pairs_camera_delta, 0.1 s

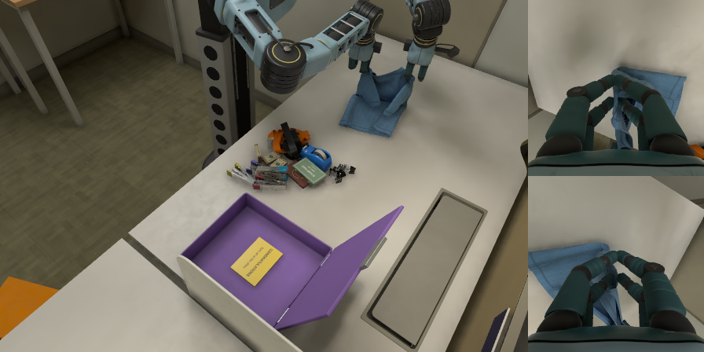R 300 -345 1173, 18 30 94, 39 -89 21, 0, tips 19 -3 132, 19 6 133, -19 8 132, -19 -9 132. L 452 -301 1123, 17 45 88, -41 84 -36, 0, tips 19 3 132, 19 -6 133, -19 -8 133, -19 8 133. Base. Camera 1563, 0 -64 -77

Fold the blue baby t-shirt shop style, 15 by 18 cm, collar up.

R: position x=+17 y=-22 z=+20 rotation rx=-4.9 ry=-2.0 rz=+1.6 grip=+1 thumb thumb_x=+0 thumb_y=+21 thumb_z=-12 index index_x=+0 index_y=-33 index_z=-22 middle middle_x=+0 middle_y=-31 middle_z=-20 ring ring_x=+0 ring_y=+31 ring_z=-20 | L: position x=+17 y=-24 z=+21 rotation rx=-4.4 ry=-1.6 rz=+2.0 thumb thumb_x=+0 thumb_y=-21 thumb_z=-12 index index_x=+0 index_y=+31 index_z=-21 middle middle_x=+0 middle_y=+33 middle_z=-22 ring ring_x=+0 ring_y=-33 ring_z=-22 | base forward=+0 left=+0 turn_left=+0.0
